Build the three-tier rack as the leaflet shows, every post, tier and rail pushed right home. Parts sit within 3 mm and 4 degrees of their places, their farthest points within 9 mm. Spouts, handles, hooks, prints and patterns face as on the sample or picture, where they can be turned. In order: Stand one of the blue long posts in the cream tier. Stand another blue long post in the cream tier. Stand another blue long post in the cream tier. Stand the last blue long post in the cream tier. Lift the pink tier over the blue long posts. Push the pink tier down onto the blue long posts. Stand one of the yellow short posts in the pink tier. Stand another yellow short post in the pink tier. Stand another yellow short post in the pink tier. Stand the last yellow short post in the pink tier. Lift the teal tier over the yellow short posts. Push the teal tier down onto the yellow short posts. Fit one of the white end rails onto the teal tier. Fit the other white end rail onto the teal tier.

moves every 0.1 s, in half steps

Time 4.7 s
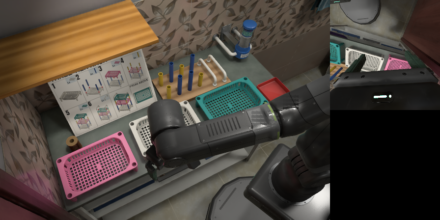C557 R504674323500600500433500426110e590582322

R503500500500500500460
R502500506498502501460
R503500515498506501460
R506502528496512501460
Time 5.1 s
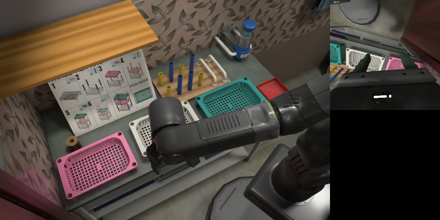C557 R504674325500600499431499428071e590582322

R509504540494518502460
R513506555491526501477
R514508567490530503500
R517508574488534504500
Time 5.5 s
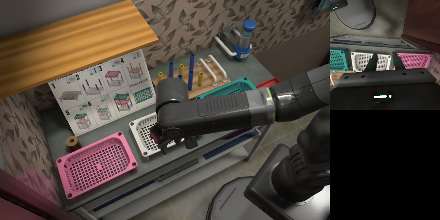C557 R506676337497600492418493443040e592582326

R518508576488534504500
R520510575490534503500
R518510576490534503500
R519510578490536503500
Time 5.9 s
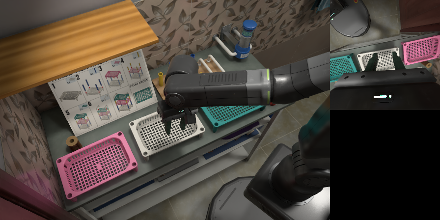C557 R510678354492598485406487467040e593582330

R519510578490536503500
R519512578489534505500
R518512576489534505500
R518510576490534503500
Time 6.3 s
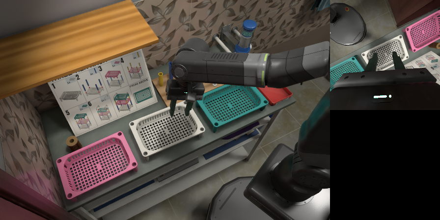C557 R514681371484596479402482494040e592582336

R515510575490534503500
R514512577489534505500
R512512575491534504500
R514510574491534504500
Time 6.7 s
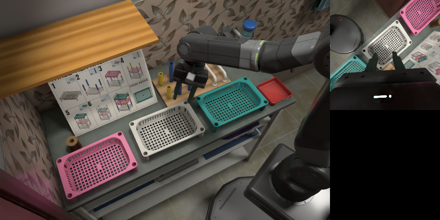C557 R516684387476594476404480521040e590583343

R514510574491536504500
R516510577489536505500
R519512578489534505500
R519512578489534505500
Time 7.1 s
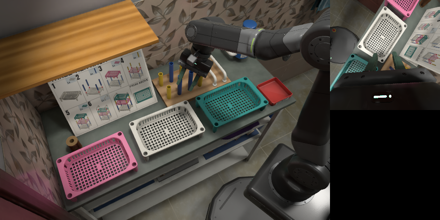C557 R520686404466591476414480547040e588586351

R519512578488534504500
R516510577490534503500
R514510577491534504500
R511512576491536504500
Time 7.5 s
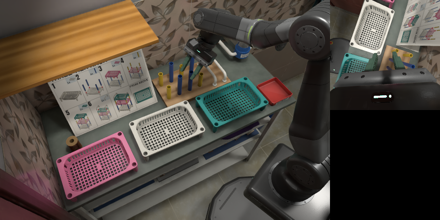C557 R523689421457588479429482569040e587589362

R511514576491536504500
R511514573489534505500
R513514572489534505500
R514516574489534505500
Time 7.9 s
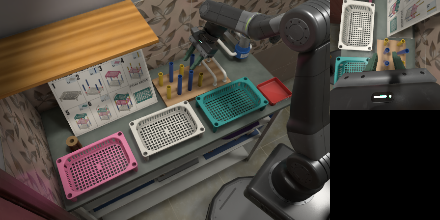C557 R525692438449585484450487586040e586594372

R516518573492534506500
R518520573492536506500
R521520574489536505500
R521522574490534507500
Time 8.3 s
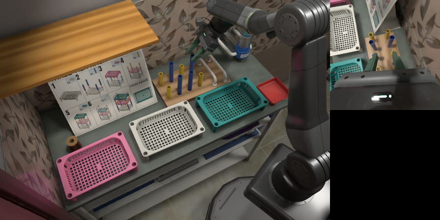C557 R529697454442581491475493597040e587599382

R522526571490534507500
R521526564490530507500
R518528556492526506500
R510528537495520504500
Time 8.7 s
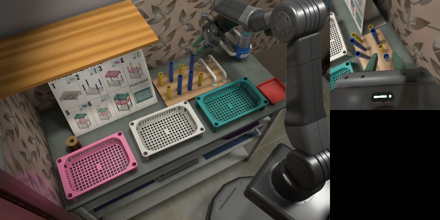C557 R533703468438578498496499600040e589605391

R504524519497512502500
R499516506
hold
hold
hold
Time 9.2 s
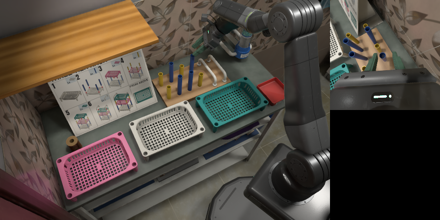C557 R533706470437578500500500600040e588608394

hold
hold
R501496494
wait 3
R499504491
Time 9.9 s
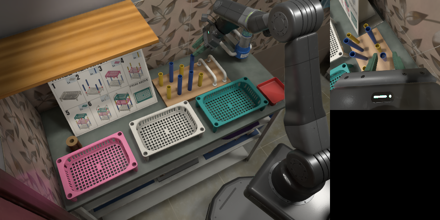C557 R533706469437578500500500600040e588607394

R494512485500498500500
R489528488
R484544495
R483554497
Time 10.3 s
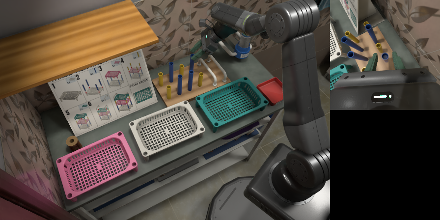C557 R531712468437578499499500600040e586609396

R483554497
R488542497
R490528497
R496512498
